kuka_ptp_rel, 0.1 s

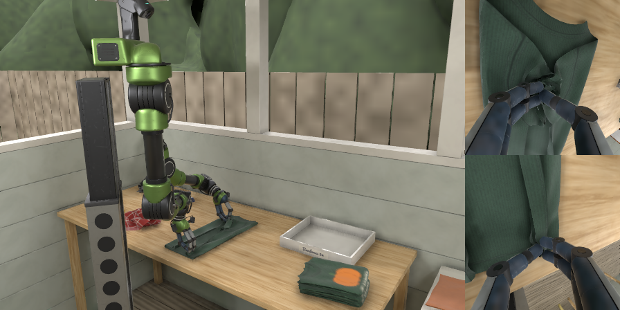R joints -72 -6 85 12 -72 119, 205 62 831, 28 -35 -90, 57 -69 44, 0, tips 0 -8 144, 12 5 146, -12 6 146. L joints 42 1 67 67 -84 69, 441 331 837, 28 -34 -90, 57 -69 44, 0, tips 0 4 141, 12 -7 145, -12 -8 145. Torso joints 799. Base. Camera 54 -1507 1659, 22 94 -25, 97 -23 -2

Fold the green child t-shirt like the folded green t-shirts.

R: PTP_REL {A1 1.26, A2 -0.46, A3 0.57, A4 2.11, A5 0.27, A6 -1.79}
R: GRIP(29.3)
R: SET_thumb({thumb_x 0.0, thumb_y -6.1, thumb_z 1.0})
R: SET_index({index_x 0.0, index_y 5.9, index_z 0.5})
R: SET_middle({middle_x 0.0, middle_y 5.4, middle_z 0.6})
L: PTP_REL {A1 -0.92, A2 -0.40, A3 1.45, A4 -1.83, A5 0.83, A6 1.74}
L: GRIP(29.5)
L: SET_thumb({thumb_x 0.0, thumb_y 5.9, thumb_z 0.6})
L: SET_index({index_x 0.0, index_y -5.1, index_z 0.3})
L: SET_middle({middle_x 0.0, middle_y -4.6, middle_z -0.1})
